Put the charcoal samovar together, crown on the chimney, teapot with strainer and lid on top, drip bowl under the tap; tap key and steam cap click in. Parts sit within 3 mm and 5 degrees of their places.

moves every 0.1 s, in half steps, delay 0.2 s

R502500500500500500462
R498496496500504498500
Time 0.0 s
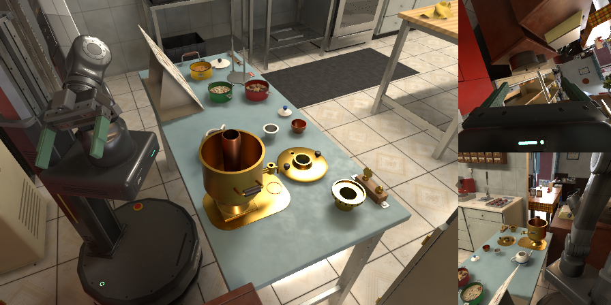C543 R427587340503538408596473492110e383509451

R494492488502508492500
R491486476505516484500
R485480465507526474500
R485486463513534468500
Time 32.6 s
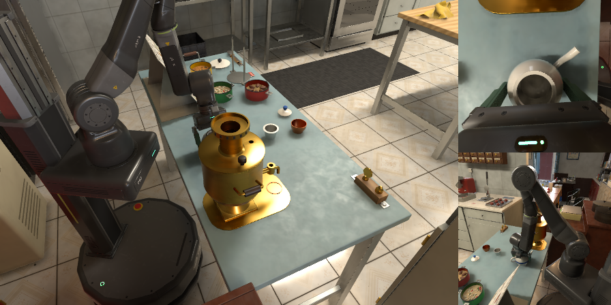C543 R483675447514595471411500455110e458530462

R498500498500500500484
hold
hold
hold
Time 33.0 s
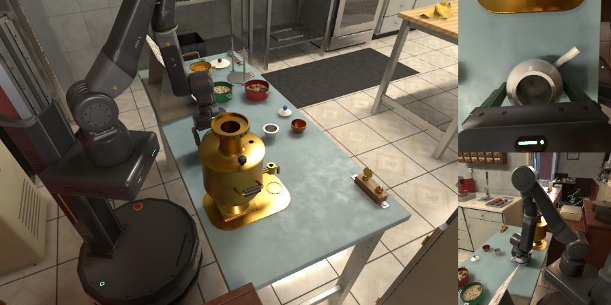C543 R483675447514595471411500455108e459531462

hold
hold
R500486498
R500472498500498500500
R502450496500496500500
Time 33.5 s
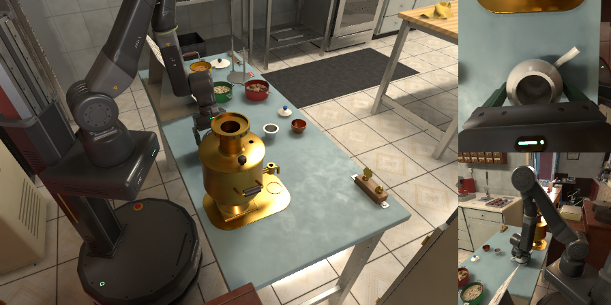C543 R483675447514595471411500455105e459531462

R506428494500494500500
R508410490500492500500
R508398486500490500500
R509392480500490500500
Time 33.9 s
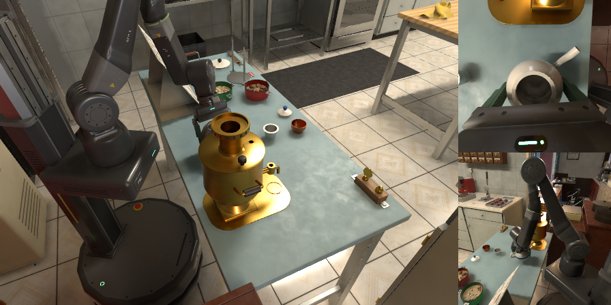C543 R484663446515595472412500452105e449523458

R511392476498490500500
R511394472498488500500
R509396468500488498500
R507398458500488498500
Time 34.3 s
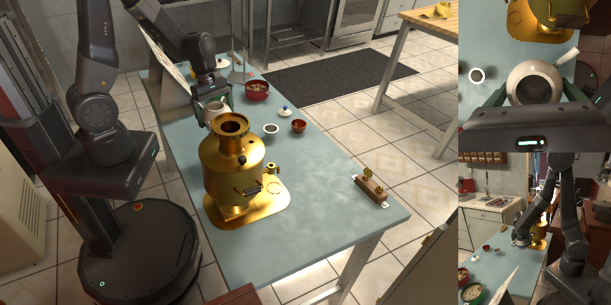C543 R487640442517595473417499445105e429510444

R506400452498488500500
R504406444498486500500
R502412436498486500500
R502418428498486500500
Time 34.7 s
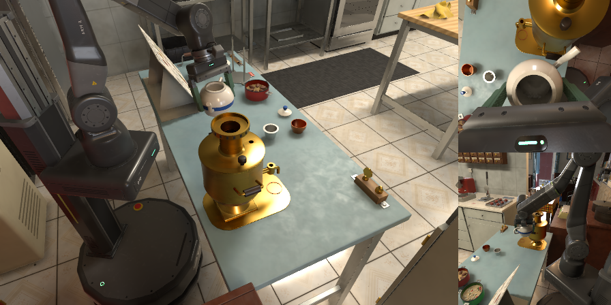C543 R488618433520595475423500437105e410505430

R504422424498484500500
R507428418498480500500
R511432416500476500500
R517442415500472498500
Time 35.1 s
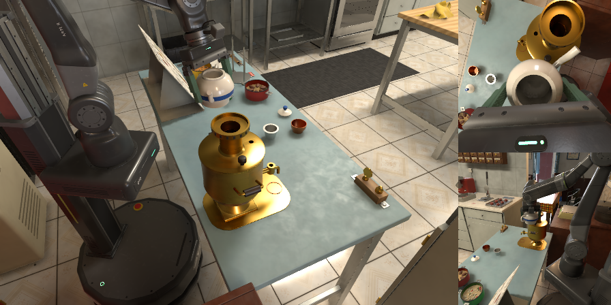C543 R488601417523595478431500427105e395504422

R523454417498468498500
R529470421496464500500
R532486429498464500500
R532508437498468500500
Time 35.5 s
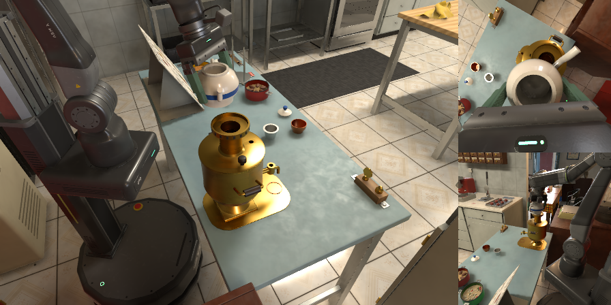C543 R492590400528595485450501414105e390504423

R528522447498474500500
R519526469498484500500
R508522488
R500512498
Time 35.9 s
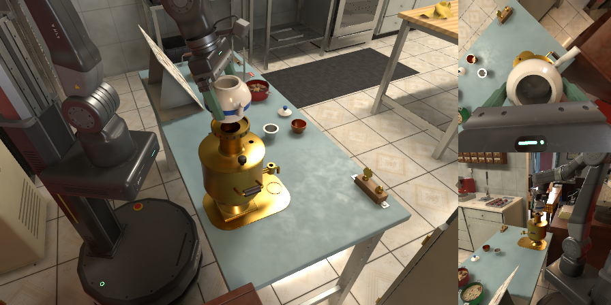C543 R499593387530595491471500404105e401504423

hold
hold
hold
hold
hold
